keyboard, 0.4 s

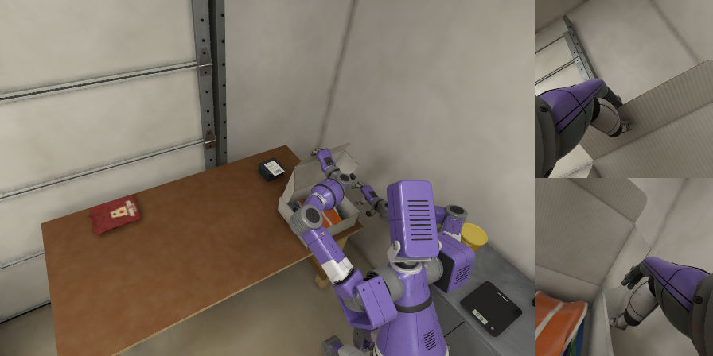R 553 1188 1114, -31 79 53, -17 -59 79, 64, tips 15 7 124, 21 86 125, 4 86 125, -12 86 122. L 312 956 1137, -28 58 76, 30 81 -51, 0, tips 16 -36 124, 21 -53 125, 4 -50 125, -13 -51 121. Base. Camera 1390, 5 70 71, 100 -8 0

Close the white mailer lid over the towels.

L> d5 f11 s8 i9 j5
